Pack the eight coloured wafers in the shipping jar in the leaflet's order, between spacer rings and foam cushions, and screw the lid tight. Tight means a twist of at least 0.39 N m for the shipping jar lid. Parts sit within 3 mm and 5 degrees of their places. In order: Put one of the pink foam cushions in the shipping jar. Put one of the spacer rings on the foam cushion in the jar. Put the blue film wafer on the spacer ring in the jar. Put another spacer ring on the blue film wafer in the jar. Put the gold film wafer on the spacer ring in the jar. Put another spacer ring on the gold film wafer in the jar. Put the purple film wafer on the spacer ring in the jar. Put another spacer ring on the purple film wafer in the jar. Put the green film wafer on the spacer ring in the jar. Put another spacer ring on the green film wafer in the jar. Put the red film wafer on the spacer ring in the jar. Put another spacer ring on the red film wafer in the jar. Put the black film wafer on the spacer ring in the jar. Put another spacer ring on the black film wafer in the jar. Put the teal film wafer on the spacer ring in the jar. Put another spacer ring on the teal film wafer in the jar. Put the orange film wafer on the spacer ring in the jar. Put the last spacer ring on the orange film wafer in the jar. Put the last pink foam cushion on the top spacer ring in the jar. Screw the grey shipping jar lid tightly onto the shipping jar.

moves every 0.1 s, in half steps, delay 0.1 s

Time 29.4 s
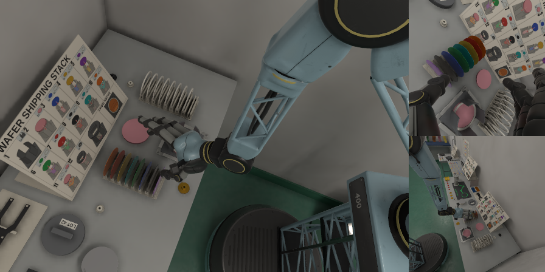C562 R504709336434571524471447580111t500432676i530614665m500566678r470592677e557544327

R469518461428578525500
R476534473440564522500
R483550482454548517500
R490554490473528511500
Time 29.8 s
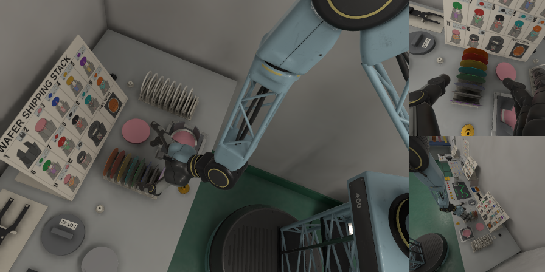C562 R498714329435572525526490596111t500432676i530614665m500566678r470592677e560552340

R495542496489512505500
R499524496497502502500r500499501
hold
hold
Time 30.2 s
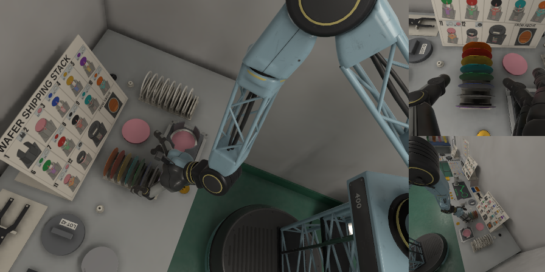C562 R497722328434571524535500594111t500432676i530614665m500566678r470592677e558563347

hold
R502502499r500499500
R503508501
R503522501
R503538501
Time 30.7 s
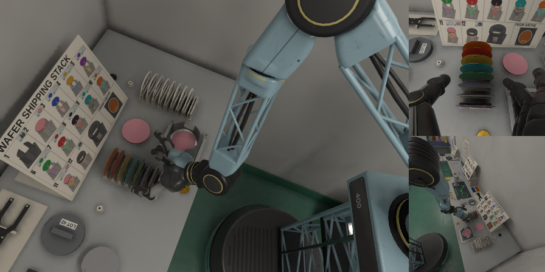C562 R497723328434571524534500594111t500432676i530614665m500566678r470590678e558564347

R503550501
R502556499t500499500
R500546500t500499499
R500530500t500499499
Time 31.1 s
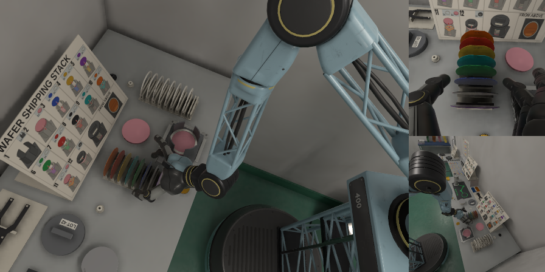C562 R497732328434571524534500594111t500432676i530614665m500566678r470590678e554574350

R500514500
hold
Rt500501500
hold
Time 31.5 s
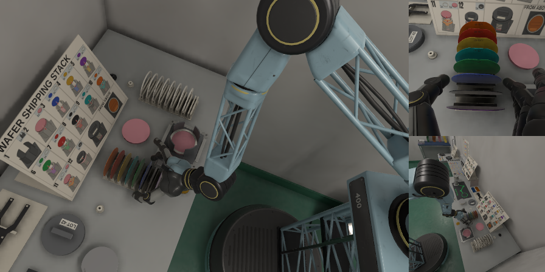C562 R497736328434571524534500594112t500431675i530614665m500566678r470590678e553578351

Rt500503500m500497500
hold
Rt500503500
Rt500503500m500497500
Rt500503500m500497500
Rt500503500
Rt500503500m500497500
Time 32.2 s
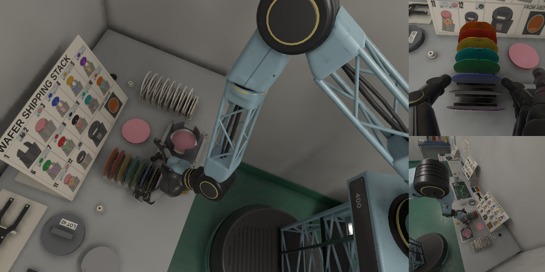C562 R497736328434571524534500594104t500435675i530614665m500562678r470590678e553578351

Rt500503500m500497500
Rt500503500
Rt500503500m500497500
Rt500503500
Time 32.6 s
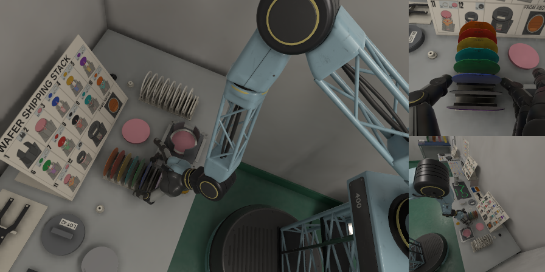C562 R497736328434571524534500594098t500438675i530614665m500559678r470590678e553578351

Rt500503500m500497500
hold
R500498500t500503500
R500492500
R502480499t500503500
R502462499
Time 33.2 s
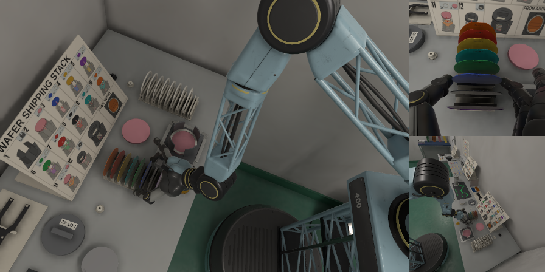C562 R497735328434571524534500594097t500439675i530614665m500559678r470590678e553578350

R500446500
R500434500
R501428502502498499500
R503428505511488495500
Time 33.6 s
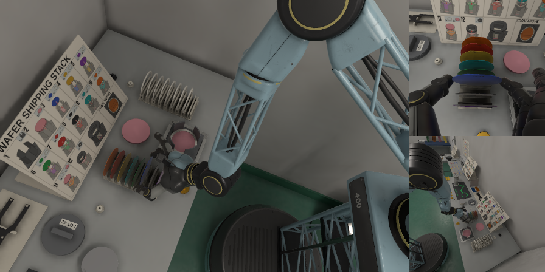C562 R497724328434571524534500594096t500439675i530614665m500559678r470590678e556567349

R507432510522474490500
R514446517538454481500
R520460525554438476500
R528478534563424472500
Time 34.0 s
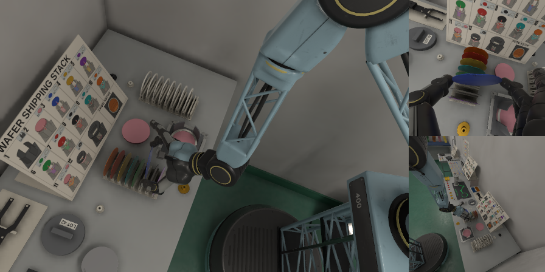C562 R500711331435573523510478597096t500439675i530614665m500559678r470590678e561550339

R534490542567418471500
R540498552569416470500
R544500554568414468500
R545498556569414470500
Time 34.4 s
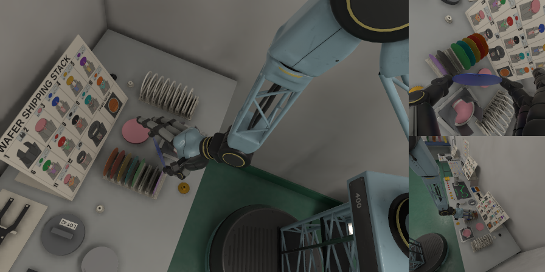C562 R507709340437575520450441563096t500439675i530614665m500559678r470590678e559542327

R547498558567412471500
R547500558566412472500
R544500557566412472500
R543500553564410473500
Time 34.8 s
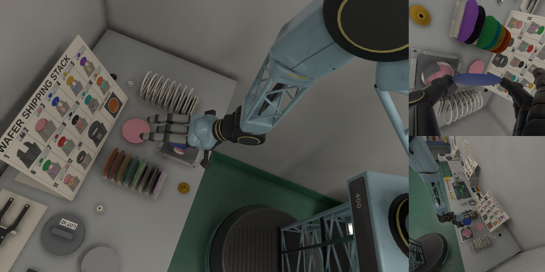C562 R517709352441578518420442488096t500439675i530614665m500559678r470590678e556541318

R538502549564410473500
R535518544562412474500
R526536535557416478500
R518554526545430481500
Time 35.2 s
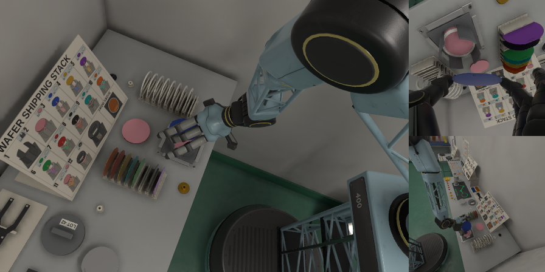C562 R525711361444582516444477420096t500439675i530614665m500559678r470590678e549546311

R514566520534448486500
R510560510520472494500
R505544504511490498500
R501520502
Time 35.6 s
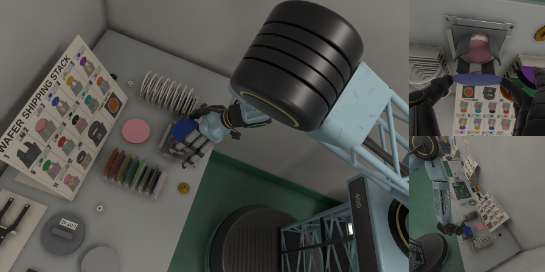C562 R528724365446583515473499404096t500439675i530614665m500559678r470590678e537563307

R500506500500500500500
hold
hold
R499502498
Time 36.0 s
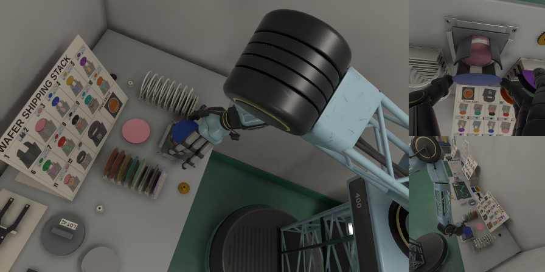C562 R528725365446583515473500404096t500439675i530614665m500559678r470590678e536566307

R499506498
R497512499
R498518501
R500528500
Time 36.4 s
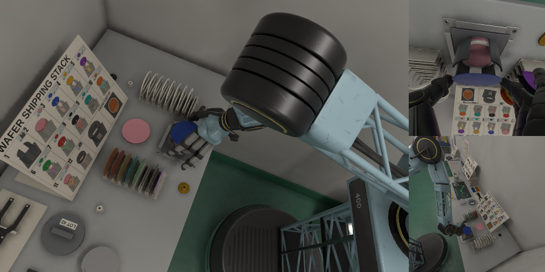C562 R527727365446583515473500404096t500439675i530614665m500559678r470590678e535568307

R502536499501500502500e482544498
R502546499503500505500
R500552500504500509500
R503550501505500518500
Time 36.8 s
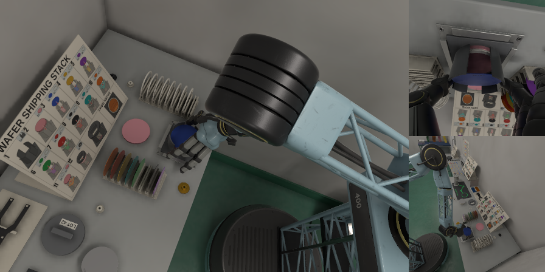C562 R527735365444582516473501404096t500439675i530614665m500559678r470590678e532576307

R504542499505498525500
R504530499506498523500
R504518499504500517500
R502506499504500509500
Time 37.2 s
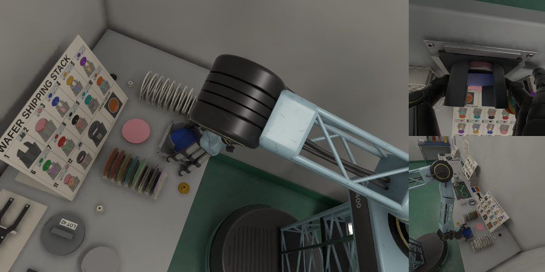C562 R528743365433572518474500404096t500439675i530614665m500559678r470590678e529592312

R502502499
hold
hold
hold
R500498500t500502500m500499500
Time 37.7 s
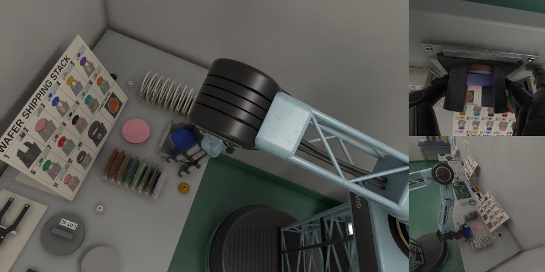C562 R528743365431570519474501404096t500439675i530614665m500559678r470590678e529596313

Rt500499500m500499500
Rm500501500
R500496500
R500484500t500499500m500502500
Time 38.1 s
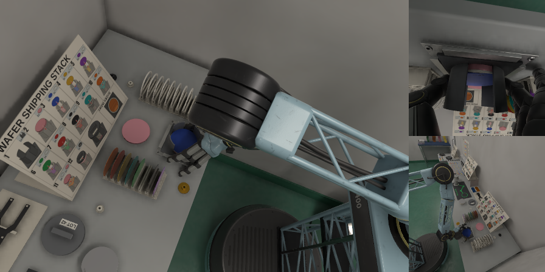C562 R528743365431570519474501404098t500438675i530614665m500560678r470590678e529595313

R500464500t500498500i500501500m500502500r500502499
R500432500t500495500i500501499m500505500r500504498
R500406500497502499500t500494500i500506496m500506500r500519491
R499392503492508503500i500507494r500521489
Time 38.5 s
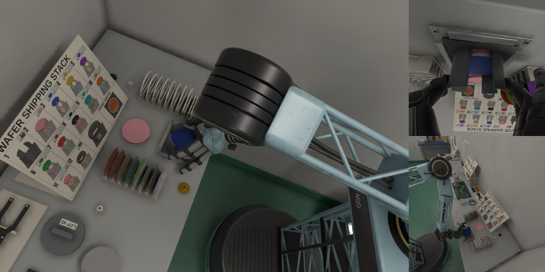C562 R528733365432570519473501404104t500436675i530614665m500563678r470593677e530588312

R502396506483516504500i500508494
R500418514467534508500t500498500i500505496r500515489
R501446523451550514500i500504497r500513490
R501474533438564518500
